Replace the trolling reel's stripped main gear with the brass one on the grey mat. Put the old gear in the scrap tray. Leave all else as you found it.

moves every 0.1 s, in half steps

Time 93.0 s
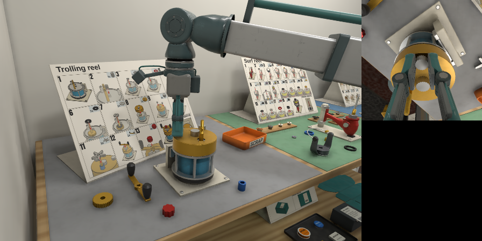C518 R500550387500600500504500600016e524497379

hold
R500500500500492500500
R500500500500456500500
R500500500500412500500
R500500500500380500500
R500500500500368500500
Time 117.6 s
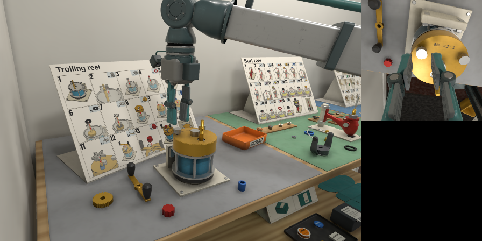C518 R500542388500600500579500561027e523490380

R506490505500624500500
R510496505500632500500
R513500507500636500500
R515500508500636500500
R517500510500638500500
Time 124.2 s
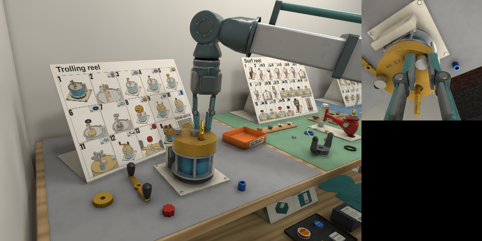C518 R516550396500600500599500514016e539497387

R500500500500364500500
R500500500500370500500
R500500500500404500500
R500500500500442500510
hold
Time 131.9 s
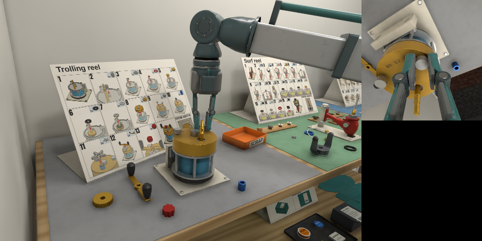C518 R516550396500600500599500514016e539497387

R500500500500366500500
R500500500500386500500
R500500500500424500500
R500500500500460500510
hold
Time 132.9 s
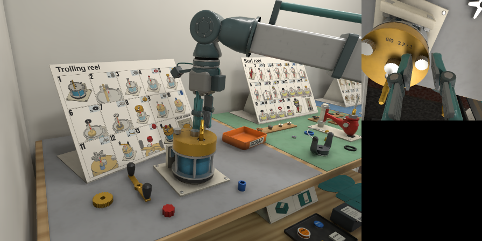C518 R516550396500600500563500578027e539497387

R500500500500568500500
R500500500500606500500
R500500500500628500500
R500500500500634500500
R500500500500636500500
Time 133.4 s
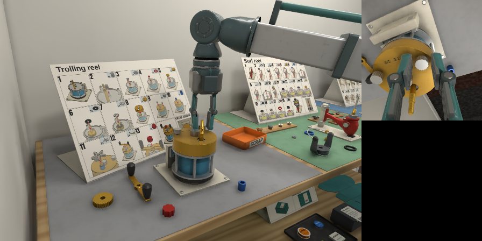C518 R516550396500600500600500507027e539497387

R500500500500636500500
R500500500500636500500
R500500500500636500500
R500500500500636500500
R500500500500636500500
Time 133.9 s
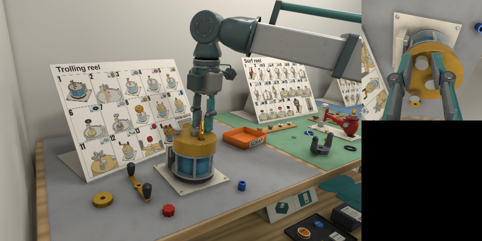C518 R516550396500600500558500419027e539497387

R500500500500636500500
R500500500498636500500
R500500500498636500500
R500500500500636500500
R500500500500636500500
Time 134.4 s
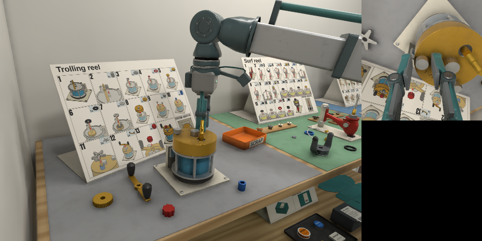C518 R516550396500600500461500408027e539497387

R500500500500636500500
R500500500500636500500
R500500500500636500500
R500500500500636500500
R500500500500636500500
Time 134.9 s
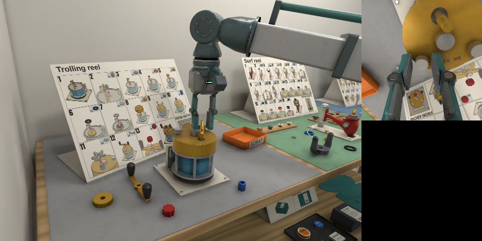C518 R516550396500600500401500484027e539497387

R500500500500636500500
R500500500500636500500
R500500500500636500500
R500500500500636500500
R500500500500636500500
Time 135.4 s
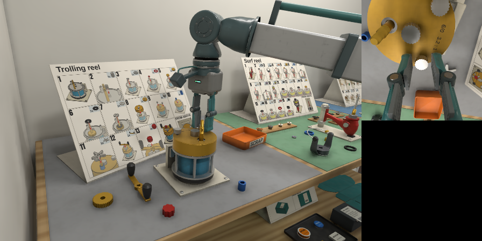C518 R516550396500600500435500576027e538497387

R500500500500636500500
R500500500500636500500
R500500500500612500500
R500500500500568500500
hold
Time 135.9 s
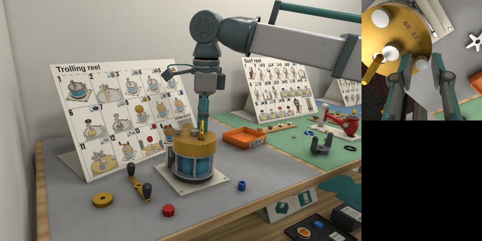C518 R516550396500600500509500600027e538497387

hold
hold
hold
R500500500500500500483
hold
hold
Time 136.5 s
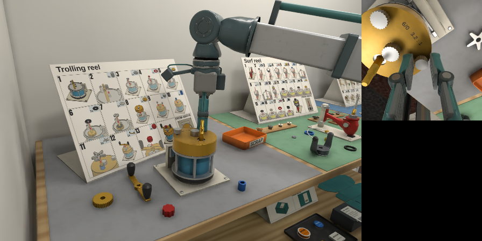C518 R516550396500600500510500599018e538497387

hold
hold
hold
R500500500500476500500
R500500500500432502500
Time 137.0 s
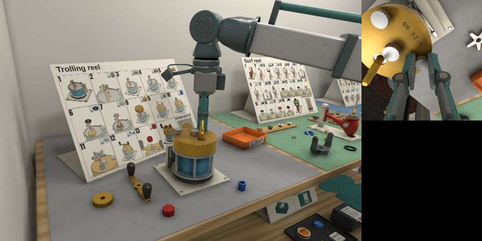C518 R516550396500600500507500600016e538497387

R500500500500394502500
R500500500500374502500
R500500500500368500500
R500500500500366500500
R500500500500366500500
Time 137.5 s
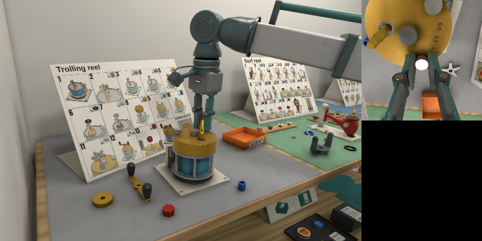C518 R516550396500600500427500569016e539497387

R500500500500366500500
R500500500500364500500
R500500500500364500500
R500500500500364500500
R500500500500366500500
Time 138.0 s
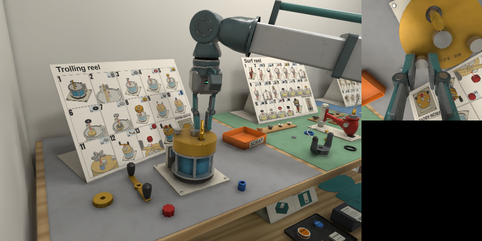C518 R516550396500600500403500475016e538497387

R500500500500366500500
R500500500500366500500
R500500500500364500500
R500500500500364500500
R500500500500364500500
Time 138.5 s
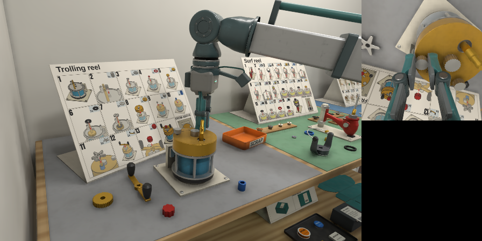C518 R516550396500600500470500405016e538497387

R500500500500366500500
R500500500500366500500
R500500500500366500500
R500500500500364500500
R500500500500364500500
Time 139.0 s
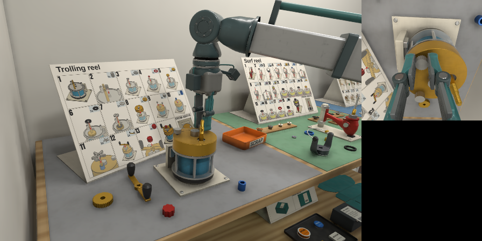C518 R516549396500600500565500424016e538497387

R500500500500366500500
R500500500500366500500
R500500500500366500500
R500500500500364500500
R500500500500364500500
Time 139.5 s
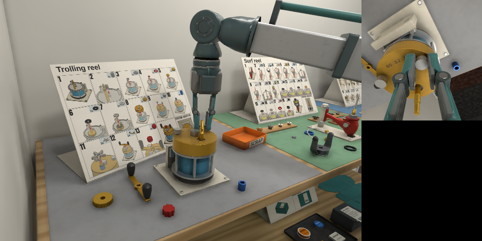C518 R516549396500600500599500514016e539497386

R500500500500364500500
R500500500500386500500
R500500500500424500500
R500500500500462500510
hold
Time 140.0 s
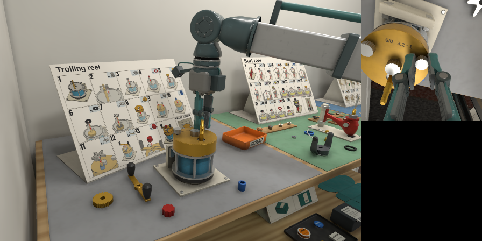C518 R516549396500600500564500577017e539497387

R500500500500496500500
hold
R500500500500520500500
R500500500500558500500
R500500500500594500500
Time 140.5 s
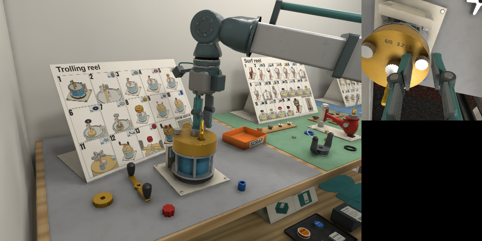C518 R516549396500600500572500570027e539497387

R500500500500612500500
R500500500500618500500
R500500500500618500500
R500500500500620500500
R500500500500620500500
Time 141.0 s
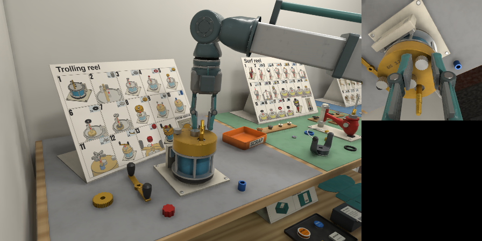C518 R516549396500600500600500491027e539497386

R500500500500620500500
R500500500500618500500
R500500500498618500500
R500500500498618500500
R500500500500620500500
